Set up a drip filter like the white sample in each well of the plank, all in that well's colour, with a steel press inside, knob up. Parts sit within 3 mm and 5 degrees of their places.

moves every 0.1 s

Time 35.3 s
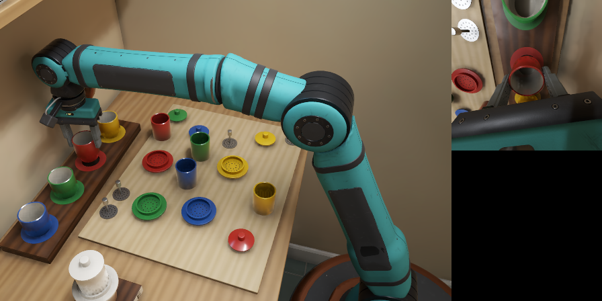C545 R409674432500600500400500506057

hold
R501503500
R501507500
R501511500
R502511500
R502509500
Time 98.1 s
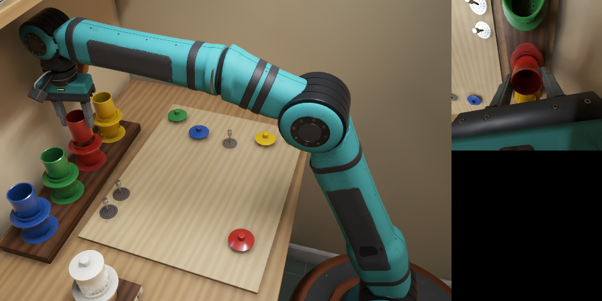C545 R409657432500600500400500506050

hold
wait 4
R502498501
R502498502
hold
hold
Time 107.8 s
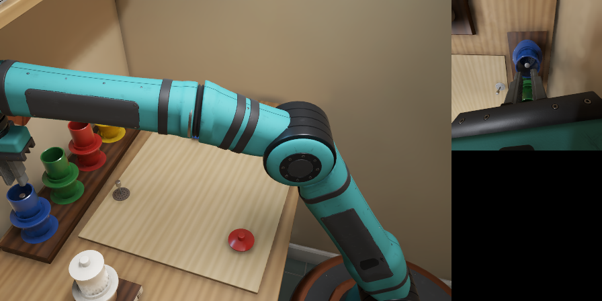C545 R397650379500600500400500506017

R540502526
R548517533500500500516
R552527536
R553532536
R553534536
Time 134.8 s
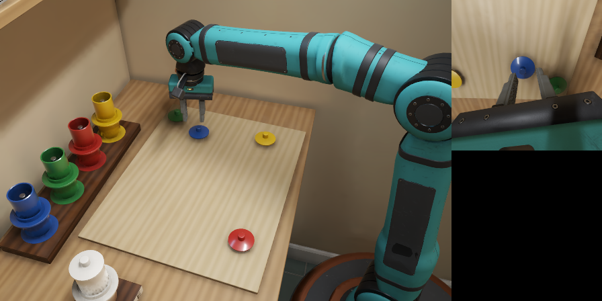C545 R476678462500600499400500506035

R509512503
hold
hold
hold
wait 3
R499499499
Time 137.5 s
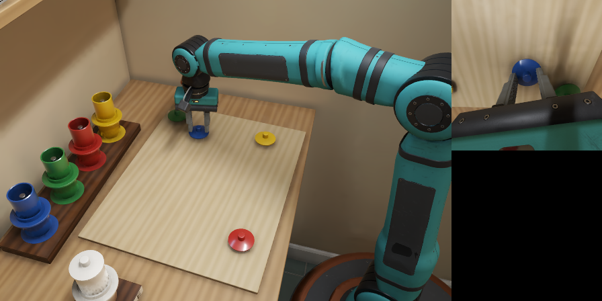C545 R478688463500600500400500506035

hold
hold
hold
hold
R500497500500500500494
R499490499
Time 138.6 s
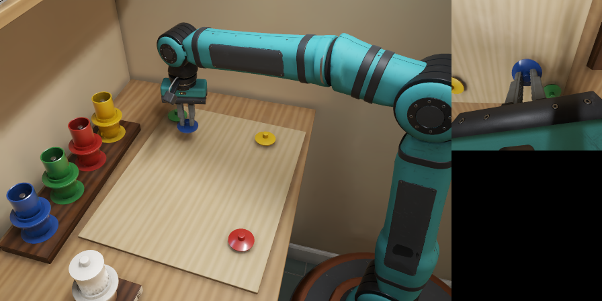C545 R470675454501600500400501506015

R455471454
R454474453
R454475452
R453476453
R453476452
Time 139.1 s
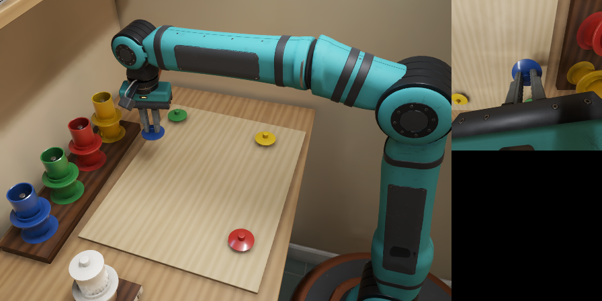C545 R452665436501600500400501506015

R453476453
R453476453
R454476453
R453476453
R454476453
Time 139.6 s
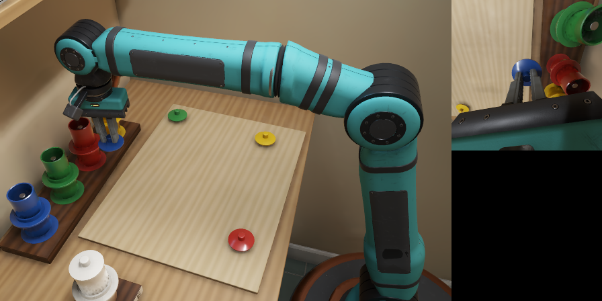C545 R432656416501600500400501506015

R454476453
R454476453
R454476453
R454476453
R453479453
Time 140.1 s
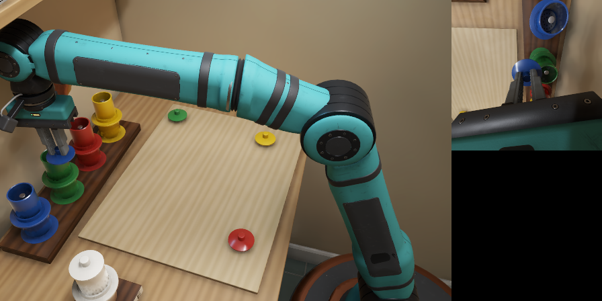C545 R410645394501600500400501506015

R454484453
R459498458
R466511465
R478519477
R489520489
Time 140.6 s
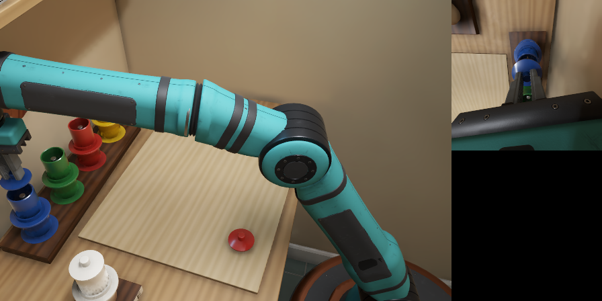C545 R395647378501600500400501506015

R498513496
hold
hold
R501499500
hold
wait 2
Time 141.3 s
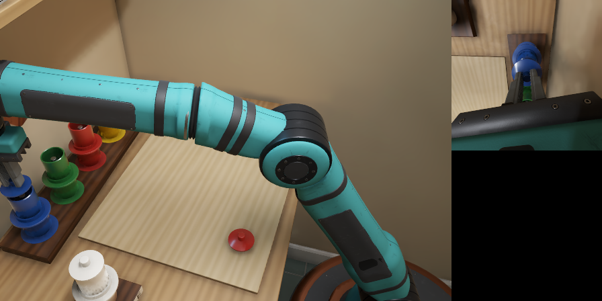C545 R395650377500600500400500506015

R502498501
hold
R502498502
R502498501
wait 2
R502502500
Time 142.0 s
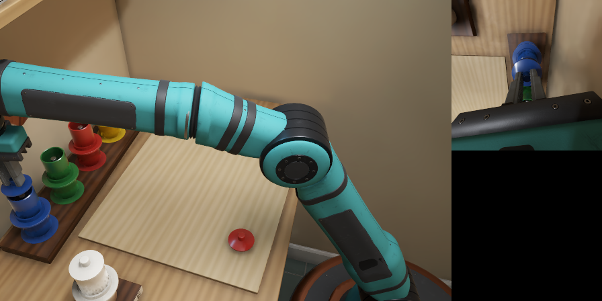C545 R395650378500600500400500506015

R502506500
R501509500
R501510500
R501508500
R502506500500500500520
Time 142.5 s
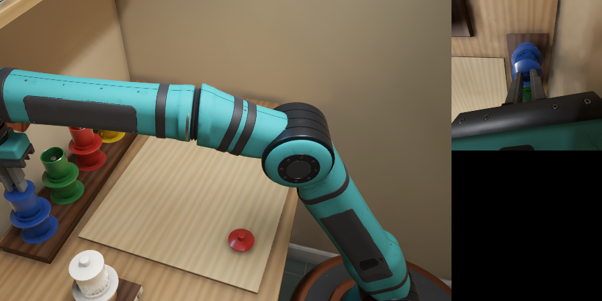C545 R395654378501600500400501506015

hold
hold
hold
R501497500
R501489500
R502480501
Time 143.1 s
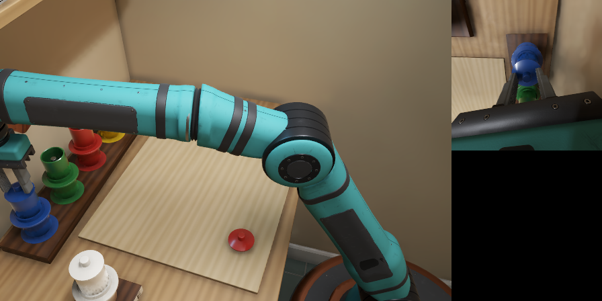C545 R395654378501600500400501506035

R507469508
R513465517
R522472532
R531484544
R537497554
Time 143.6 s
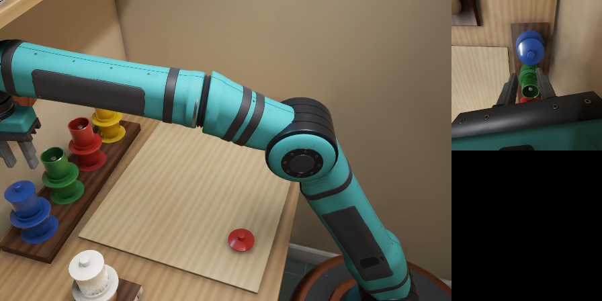C545 R400644386500600500400501506035

R539506557
R539511557
R539514556
R539515556
R539515556
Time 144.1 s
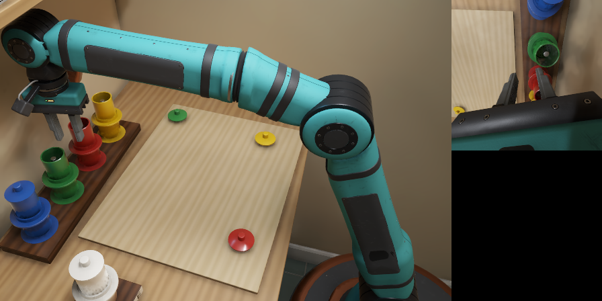C545 R416648410500600499400500506035

R539516557
R538515557
R538515556
R538515556
R539516556
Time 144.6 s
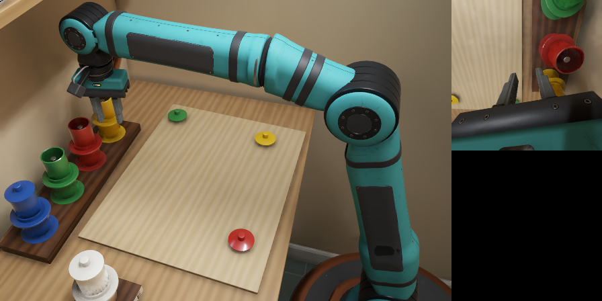C545 R429655432500600499400501506035

R539515557
R539516556
R538515556
R538515556
R538516556
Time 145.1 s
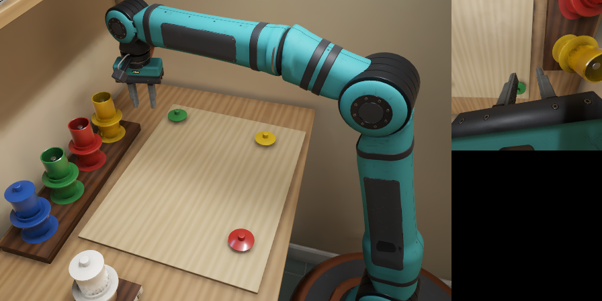C545 R446662459500600499400500506035

R537521555
R535526551501500500500
R530533543
R523537533
R515534520
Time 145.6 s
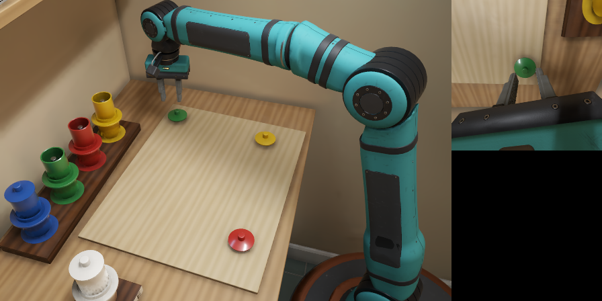C545 R460674480500600499400500506035

R507527510
R503515503
hold
hold
hold
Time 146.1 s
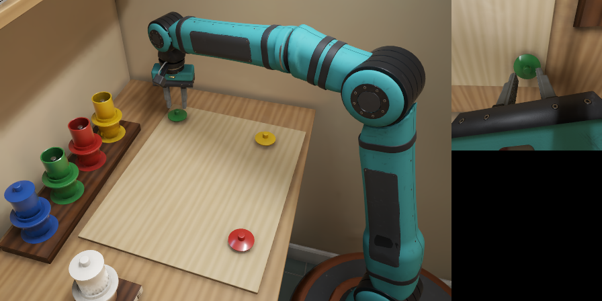C545 R461682482500600500400500506035

hold
hold
R500499498
hold
R500499498
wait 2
R500503499
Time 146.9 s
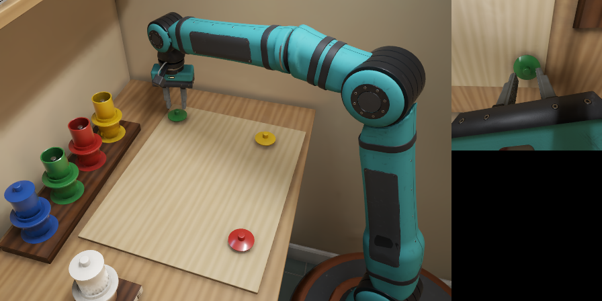C545 R461682482500600500400500506035

R500507499
R500511499
R500512500
R501510500
R501508500
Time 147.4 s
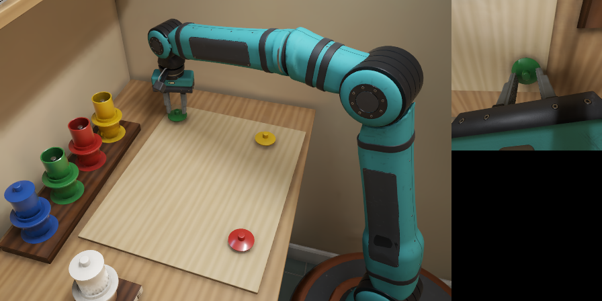C545 R461687482500600500400500506035

R501504499
hold
hold
R501498499500500500474
hold
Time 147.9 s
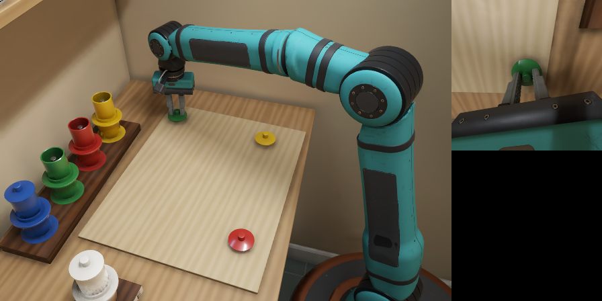C545 R461688482500600500400500506015

hold
hold
R500497500
R500490500
R500480499
R497464494
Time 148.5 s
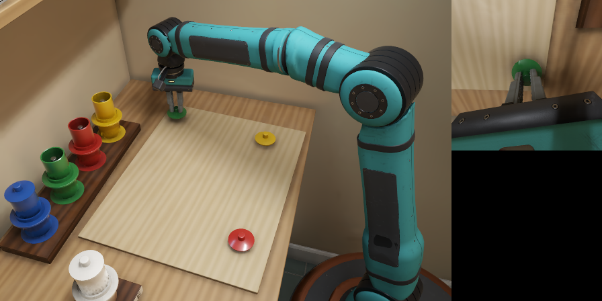C545 R461684482500600500400500506015

R492451487
R484445478
R477447469
R470455461
R465462455
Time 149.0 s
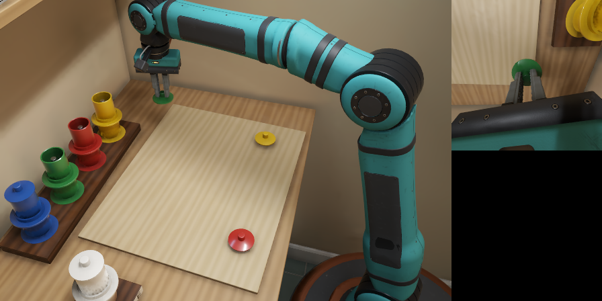C545 R454665473501600500400500506015

R462470451
R460475449
R460478448
R460479447
R460480447
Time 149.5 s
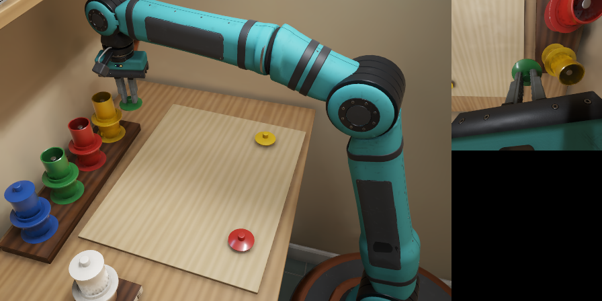C545 R436654449501600500400501506015

R460480448
R460479448
R460479448
R461480448
R461480448
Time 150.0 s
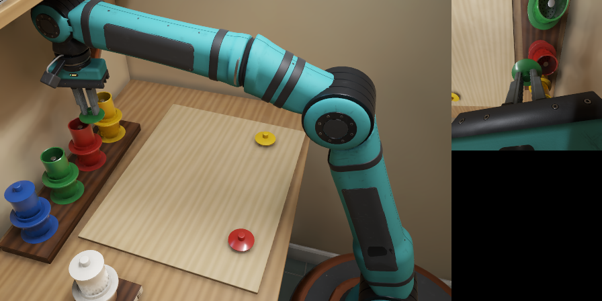C545 R419645427501600500400501506015

R460484448
R461488449
R465501454
R472513462
R482521476
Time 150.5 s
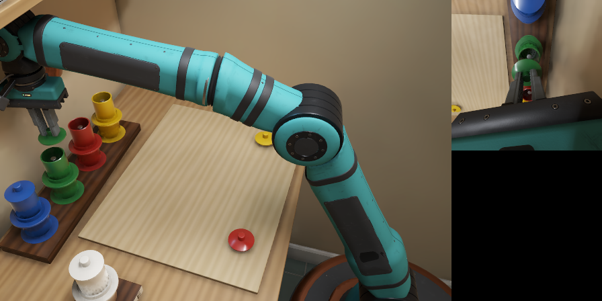C545 R404645407501600500400501506015

R491521488
R499513496
R501505499
hold
hold
hold
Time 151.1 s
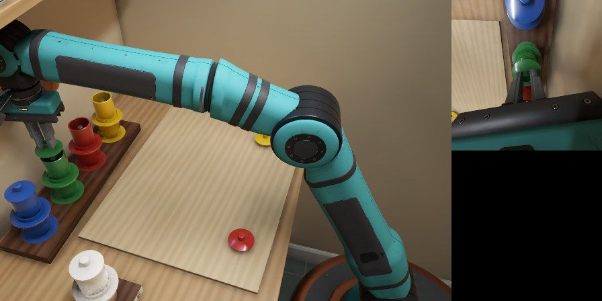C545 R402650405500600500400500506015

hold
hold
R503498501
hold
hold
R502498501
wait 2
R502502500
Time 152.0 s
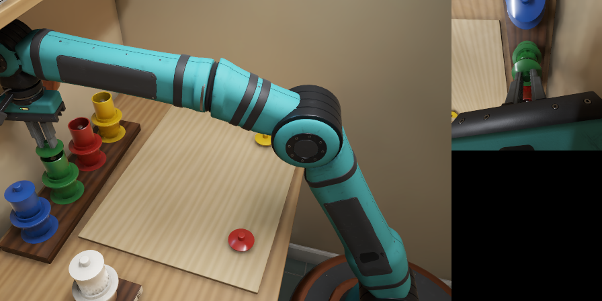C545 R402650405501600500400501506015

R502506500
R501509499
R501510500
R501508500
R501506500500500501520
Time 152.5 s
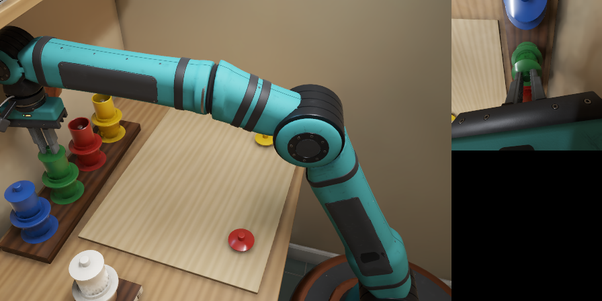C545 R402654405501600500400501506016

hold
hold
R501499500500500500500
R501498500
R502490501
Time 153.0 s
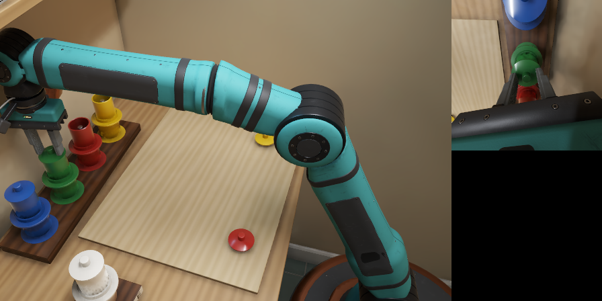C545 R402655405500600500400500506035

R504481502
R515476506
R529479511
R546488518
R558497523
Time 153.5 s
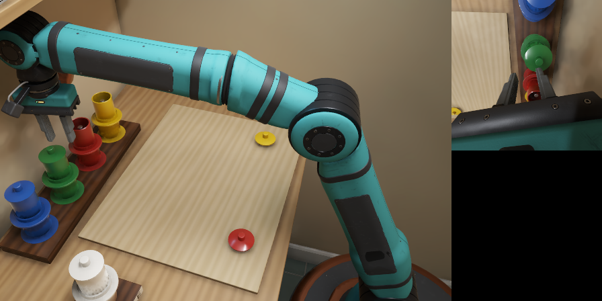C545 R412648409500600500400500506035

R564506525
R565511525
R565514526
R565515526
R565515526
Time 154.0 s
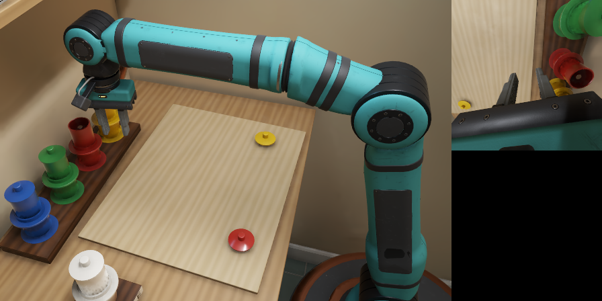C545 R439653420500600500400500506035

R565515526
R564515525
R565515525
R565515525
R565515526
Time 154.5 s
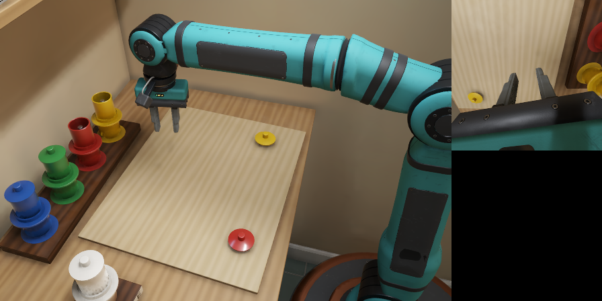C545 R465660431500600499400500506035

R564515526
R564515525
R564515525
R564515525
R564515525
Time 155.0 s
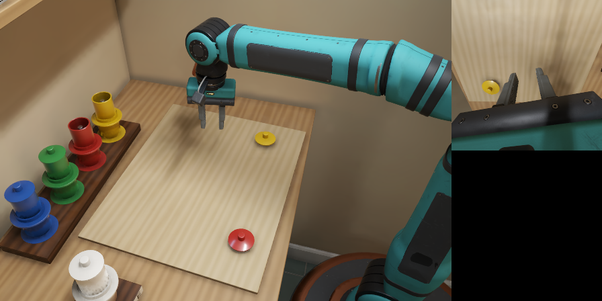C545 R492667443500600499400500506035

R564516525
R564517525
R563518525
R558520522
R551521519
